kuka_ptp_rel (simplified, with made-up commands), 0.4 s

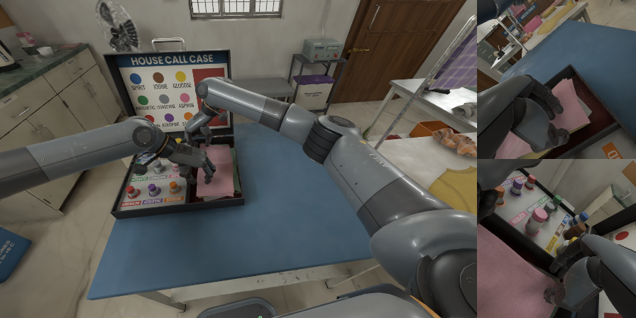R joints 76 29 -60 64 98 -69 -42, 658 22 59, 0 -7 -100, 7 100 -7, 25, tips 17 26 124, 25 68 125, 6 68 125, -13 40 66. L joints 69 64 -69 116 111 -51 -38, 489 35 58, -2 -7 -100, 6 100 -7, 25, tips 17 -26 124, 25 -68 125, 6 -67 125, -13 -40 66. Torso joints 547. Base. Head -11 46. Camera 129 -16 503, 68 -14 -72, -20 -98 0

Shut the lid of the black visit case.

R: PTP_REL {A1 0.15, A2 2.04, A3 1.42, A4 2.59, A5 0.62, A6 -0.79, A7 0.93}
R: GRIP(25.3)
L: PTP_REL {A1 2.86, A2 1.28, A3 0.56, A4 1.86, A5 -1.21, A6 -1.07, A7 6.62}
L: GRIP(25.8)
